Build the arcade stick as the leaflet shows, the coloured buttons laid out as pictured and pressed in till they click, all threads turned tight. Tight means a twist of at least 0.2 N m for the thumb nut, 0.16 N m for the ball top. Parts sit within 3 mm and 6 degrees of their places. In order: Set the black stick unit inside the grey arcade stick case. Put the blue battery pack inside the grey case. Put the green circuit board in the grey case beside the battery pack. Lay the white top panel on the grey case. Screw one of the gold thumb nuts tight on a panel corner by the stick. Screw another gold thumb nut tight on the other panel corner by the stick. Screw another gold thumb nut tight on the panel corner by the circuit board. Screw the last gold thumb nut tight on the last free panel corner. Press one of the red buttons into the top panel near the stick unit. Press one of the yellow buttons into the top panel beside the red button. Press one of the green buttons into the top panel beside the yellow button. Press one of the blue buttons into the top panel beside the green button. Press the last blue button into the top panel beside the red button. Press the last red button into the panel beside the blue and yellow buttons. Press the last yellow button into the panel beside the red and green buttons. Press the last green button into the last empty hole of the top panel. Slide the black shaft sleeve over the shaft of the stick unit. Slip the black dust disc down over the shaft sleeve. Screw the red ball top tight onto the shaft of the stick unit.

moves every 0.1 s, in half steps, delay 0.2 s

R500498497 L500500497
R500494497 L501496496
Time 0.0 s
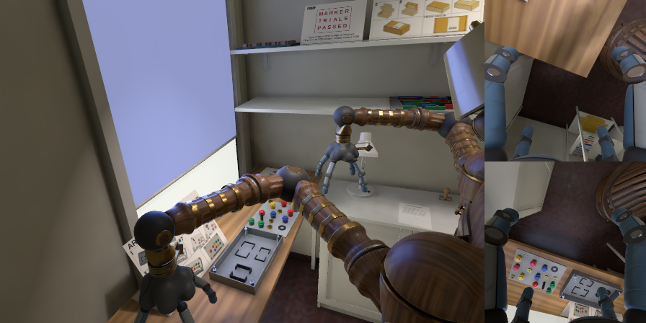C523 R595643520500600500426500433195t500390679i609500679m500609679r391500679e698587510 L448656369500600500574500567195t500610679i610500679m500390679r390500679e530597432

R501484496e495488504 L501486496e500490500
R501472496e495474504 L500474497e500474500
R501460496e495462504 L500462497e500462500
R501450496e493458503 L501452496e500458500
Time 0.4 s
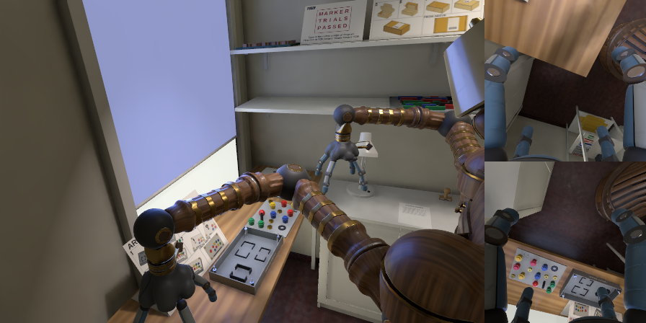C523 R595641520500600500426500433195t500390679i609500679m500609679r391500679e698585510 L448654369500600500574500567195t500610679i610500679m500390679r390500679e530595432

R500440497e492454501 L501442496e500454500
R500448497e493458503 L500450497e500458500
R500456497e493460503 L500458497e500462500
R500462497e493464503 L500464497e500466500
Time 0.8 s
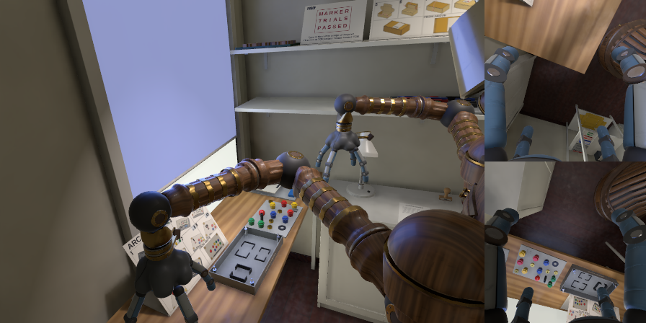C523 R595630520500600500426500433195t500390679i609500679m500609679r391500679e698576509 L448643369500600500574500567195t500610679i610500679m500390679r390500679e530586431

R500464497e493468503 L500464497e500468500
R501464496e495470504 L500466497e499470502
R501458496e495464504 L501460496e499464502
R501456496e493458503 L501456496e500460500
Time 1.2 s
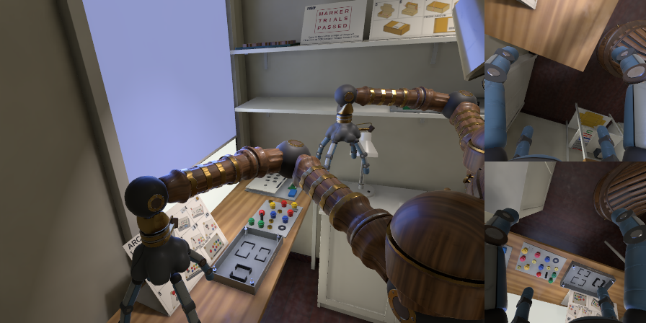C523 R595622520500600500426500433195t500390679i609500679m500609679r391500679e698567509 L448635369500600500574500567195t500610679i610500679m500390679r390500679e530577431

R501458496e493462503 L501460496e500462500
R500462497e493466503 L500464497e500466500
R500464497e493468503 L500466497e499468502
R500464497e495466504 L500464497e499468502
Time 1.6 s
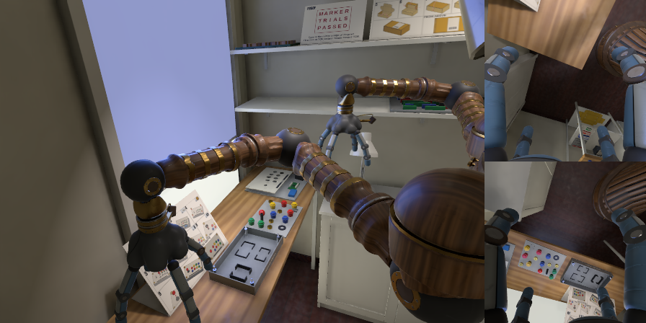C523 R595613520500600500426500433195t500390679i609500679m500609679r391500679e698558509 L449626369500600500574500567195t500610679i610500679m500390679r390500679e530568431

R501466496e495466504 L501468496e499468502
R501478496e495476504 L499480494e499478502
hold
hold
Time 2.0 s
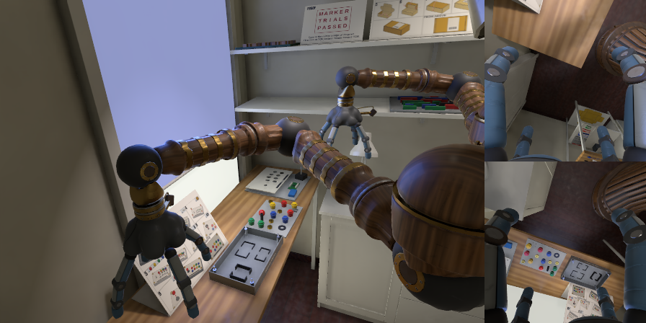C523 R595606520500600500426500433195t500390679i609500679m500609679r391500679e698550509 L448619369500600500574500567195t500610679i610500679m500390679r390500679e530560432

hold
hold
hold
R499494494 L501496496
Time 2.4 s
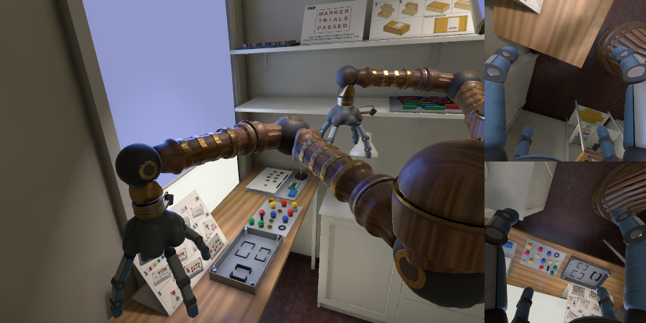C523 R595606520500600500426500433195t500390679i609500679m500609679r391500679e698549509 L448619369500600500574500567195t500610679i610500679m500390679r390500679e530559432

R499488494e493492503 L501490496e500492500
R501476496e493480503 L500478497e500480500
R501464496e493470503 L500466497e500470500
R501454496e492464504 L501456496e500464500
R500446497e492458504 L501448496e500460500
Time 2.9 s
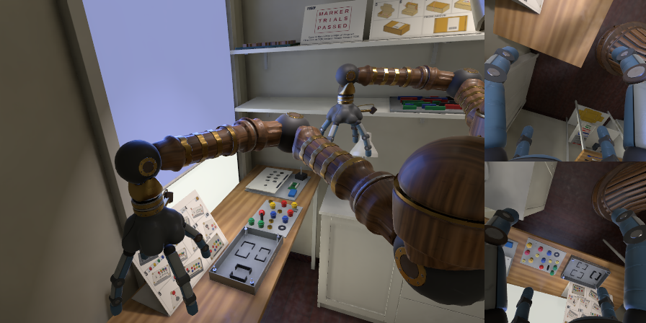C523 R595604520500600500426500433195t500390679i609500679m500609679r391500679e698547509 L448616369500600500574500567195t500610679i610500679m500390679r390500679e530557432

R500448497e492456504 L501450496e500458500
R501456496e493458503 L500458497e500460500
R501460496e493462503 L500460497e500462500
R500458497e493464503 L500458497e500464500
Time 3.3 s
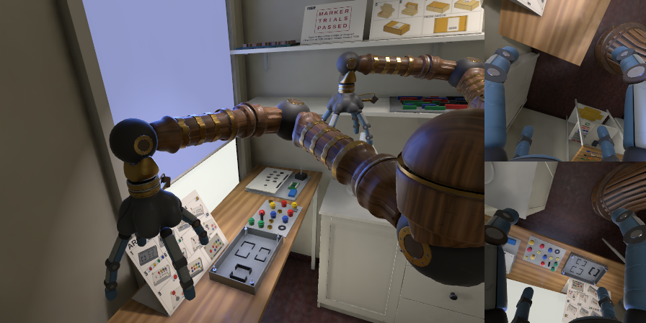C523 R595593520500600500426500433195t500390679i609500679m500609679r391500679e698537509 L448606369500600500574500567195t500610679i610500679m500390679r390500679e530547431

R500458497e492466504 L501460496e500466500
R501460496e492464504 L501462496e499466502
R499458494e493460503 L499460494e500462500
R499464494e493466503 L499466494e500466500
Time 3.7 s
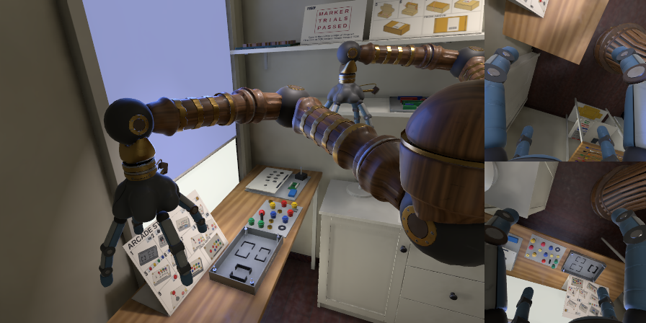C523 R595584520500600500426500433195t500390679i609500679m500609679r391500679e698529509 L448597369500600500574500567195t500610679i610500679m500390679r390500679e530539431

R501466496e492472504 L500468497e500472500
R500464497e494470505 L500466497e499470502
R500458497e492462504 L500460497e500464500
R501460496e493462503 L501462496e500464500
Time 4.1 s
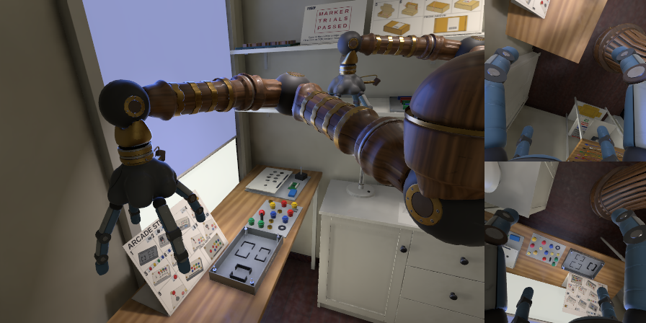C523 R595577520500600500426500433195t500390679i609500679m500609679r391500679e698521509 L448589369500600500574500567195t500610679i610500679m500390679r390500679e530531431

R501470496e495470504 L501472496e499470502
R501484496e494482505 L501484496e500480500
Le500494500
hold
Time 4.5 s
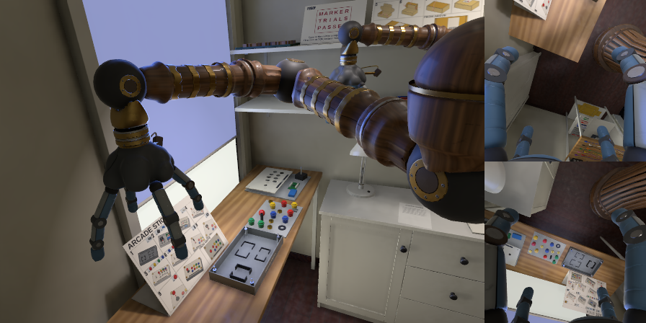C523 R595569520500600500426500433195t500390679i609500679m500609679r391500679e698513509 L448582369500600500574500567195t500610679i610500679m500390679r390500679e530522432

hold
hold
hold
R500492493e492496504 L499496494e499500502
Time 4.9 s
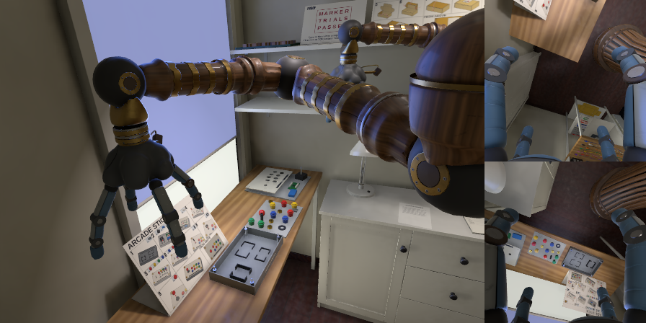C523 R595569520500600500426500433195t500390679i609500679m500609679r391500679e698512509 L448581369500600500574500567195t500610679i610500679m500390679r390500679e530521432

R499482494e492486504 L499486494e499492502
R500472497e492476504 L501474496e500478500
R501460496e493466503 L501462496e500466500
R501448496e493458503 L501450496e500458500
